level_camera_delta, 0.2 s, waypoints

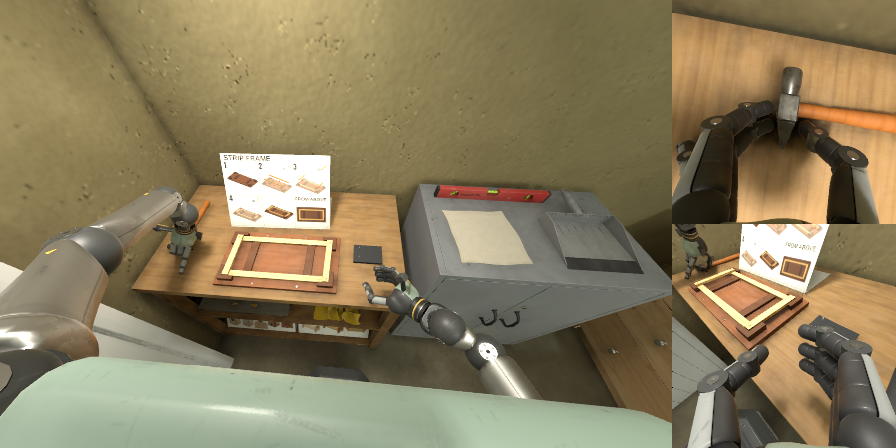R 116 649 290, -60 43 68, 75 0 66, 34, tips 0 -27 145, 23 25 146, 0 24 146, -23 25 147. L -590 747 473, -47 88 4, 1 -4 100, 28, tips 0 26 145, 23 -21 147, 0 -20 147, -23 -104 128. Base. Head 5 52. Camera 766, 0 79 62, 100 0 0

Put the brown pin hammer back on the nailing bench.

R500500500500500500501t500500500i500499500m500499500r500500500 L506476497500501500519t500508500i500489500m500486500r500501501 B500500500
